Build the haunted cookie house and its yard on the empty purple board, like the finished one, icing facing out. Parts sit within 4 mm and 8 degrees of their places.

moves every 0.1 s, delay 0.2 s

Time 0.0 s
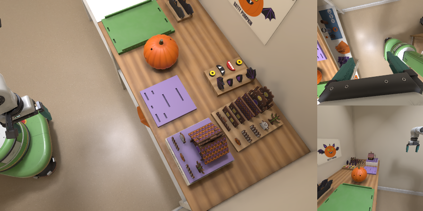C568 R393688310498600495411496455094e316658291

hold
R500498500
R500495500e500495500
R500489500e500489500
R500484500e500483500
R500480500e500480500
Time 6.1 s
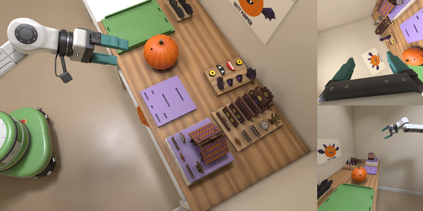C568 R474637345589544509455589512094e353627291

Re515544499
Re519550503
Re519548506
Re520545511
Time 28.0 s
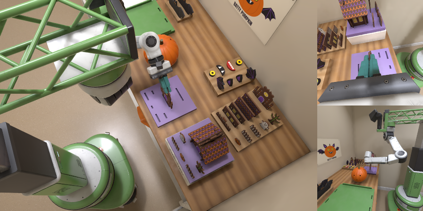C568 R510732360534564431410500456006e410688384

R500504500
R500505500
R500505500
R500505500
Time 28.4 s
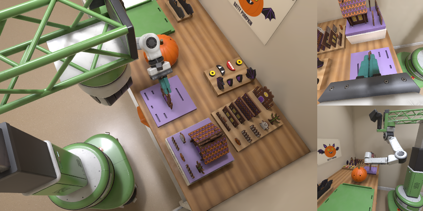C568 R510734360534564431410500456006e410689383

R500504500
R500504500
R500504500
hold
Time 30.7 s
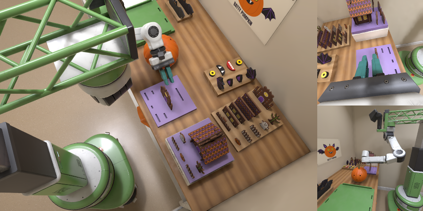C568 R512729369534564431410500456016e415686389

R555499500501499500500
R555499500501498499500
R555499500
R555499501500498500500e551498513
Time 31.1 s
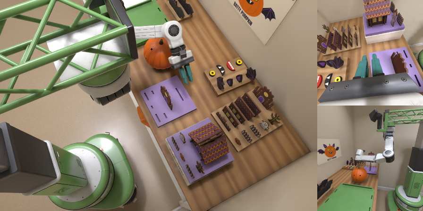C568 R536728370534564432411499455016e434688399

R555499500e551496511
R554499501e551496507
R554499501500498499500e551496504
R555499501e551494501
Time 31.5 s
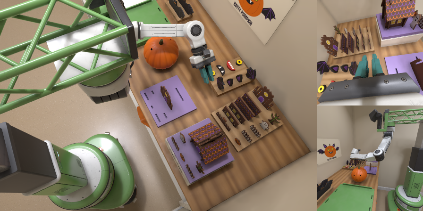C568 R557728370535564432411499453016e456688405

R555499501
R555499501
R554499501501498500500
R554499501
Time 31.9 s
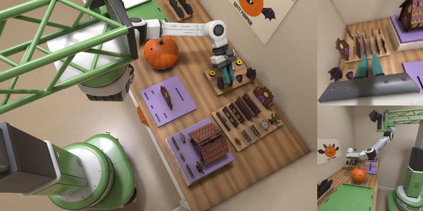C568 R580727370536564432412499452016e479686405

R554499501501498499500e553487484
R553500501e554486480
R547502499
R538505495
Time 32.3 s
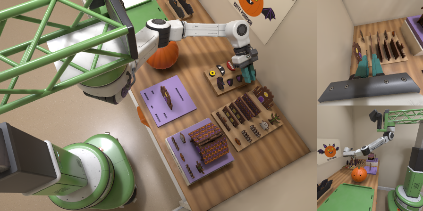C568 R603727370537564433413499451016e502682400

R525506494
R513507494
R505505496
hold
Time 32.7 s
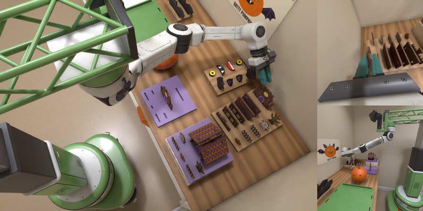C568 R622728368538564433413500451016e519679390

hold
hold
R503505495
R506511490
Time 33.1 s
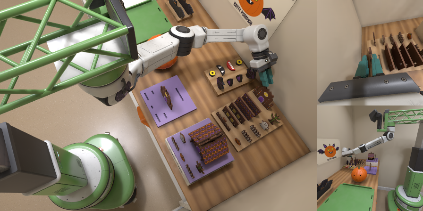C568 R623730367538564434413500450016e521679389

R508514485
R508514485500500500496
R507512487
R505509490
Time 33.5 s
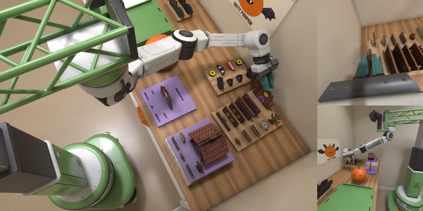C568 R625734363538564434413500450016e523681385

R503505494
R502502497
R501500499500500500497
hold
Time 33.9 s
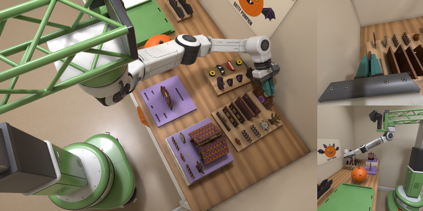C568 R627738359538564434413500450012e526682381

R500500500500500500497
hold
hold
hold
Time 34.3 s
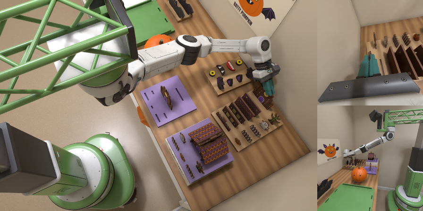C568 R628738359538564433413500450006e526682381

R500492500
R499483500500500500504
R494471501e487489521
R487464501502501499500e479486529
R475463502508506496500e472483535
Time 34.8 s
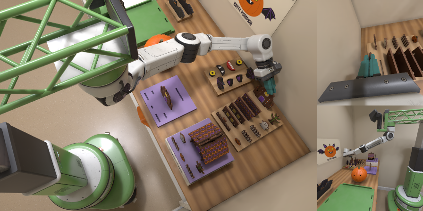C568 R628735359538564434413500450006e526681382

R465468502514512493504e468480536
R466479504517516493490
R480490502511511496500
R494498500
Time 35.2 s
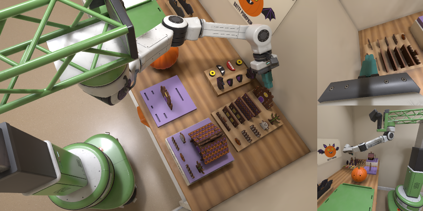C568 R616719360536571440409513461000e514674396

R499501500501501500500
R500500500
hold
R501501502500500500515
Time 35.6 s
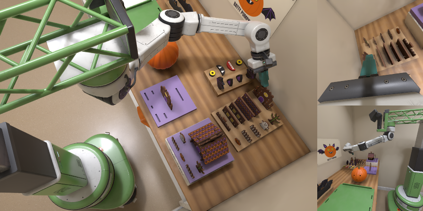C568 R613718361534575443407518468000e511671400

R504504506
R508509511496497502500
R514515516489491505500
R517518518485488506500
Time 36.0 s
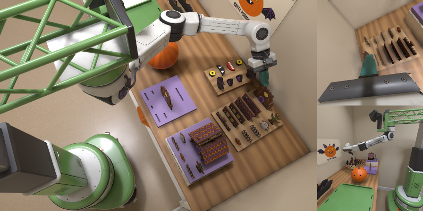C568 R614719362534575443407518468000e512671399

R516519514486489506500
R514516507491492504500
R509512499496496502500
R505507496
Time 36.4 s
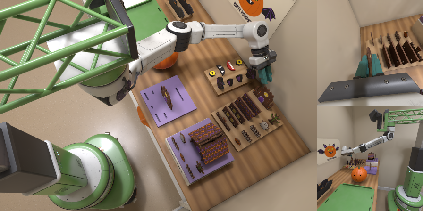C568 R620726368537566435411503454015e518677392

R502504497
hold
hold
hold
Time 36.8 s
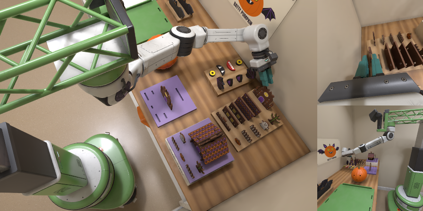C568 R623730368538564433413500451015e521679388

hold
R500499500
hold
R501502497
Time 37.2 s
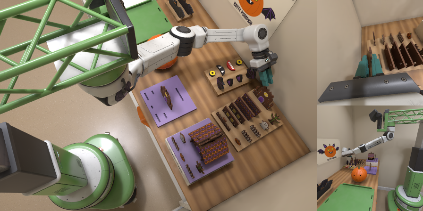C568 R623730368538564433413500451015e521679388

R504506492
R507511487
R508513484
R508514485500499500496
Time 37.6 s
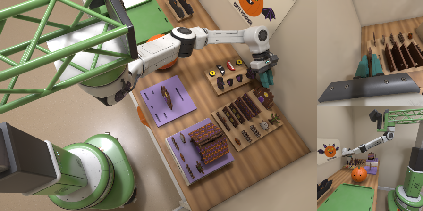C568 R624732366538564433413500451015e522679387

R507511488
R504508492
R502504495
R501502498500500500497
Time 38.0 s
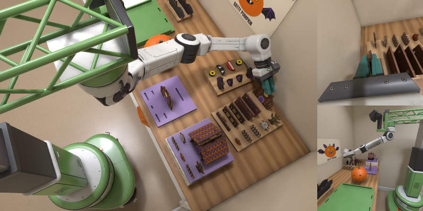C568 R627737360538564434413500450014e525682382

hold
R500499499500500500497
hold
R500499500
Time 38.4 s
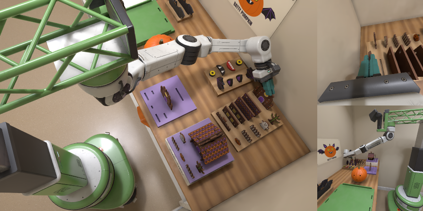C568 R628738359538564434413500450006e526682381

R500500500500500499505
hold
hold
hold
R500492500500500500490
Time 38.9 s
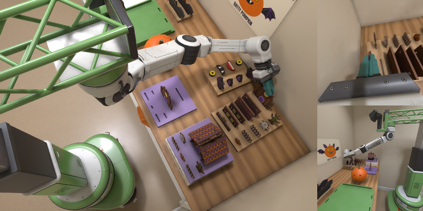C568 R628738359538564434413501450005e526682381

R500483500
R497469500e492486519
R493459500500501500500
R482455502504504498500
